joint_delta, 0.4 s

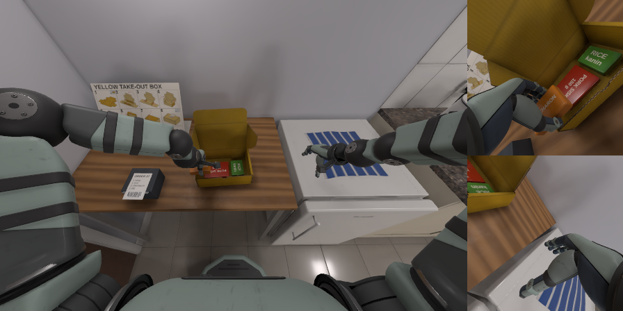R joints 156 18 -16 126 -11 6 -33, 467 -290 158, 0 0 -100, 99 17 0, 81, tips 13 -11 103, 18 88 105, 4 90 106, -11 90 103. L joints 125 23 50 120 56 16 5, 480 126 112, -8 -1 -100, -99 -7 8, 45, tips 12 -9 105, 19 -67 106, 3 -67 105, -11 -67 102. Torso joints 758. Base. Head 0 52. Camera 130 -1 635, 62 0 -79, 0 -100 0

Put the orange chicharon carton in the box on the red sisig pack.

R500500501500500500501499t500500500i499502499m500500500r500500500 L420376497352473531504485t500488499i500507499m500503499r500503500 E500499
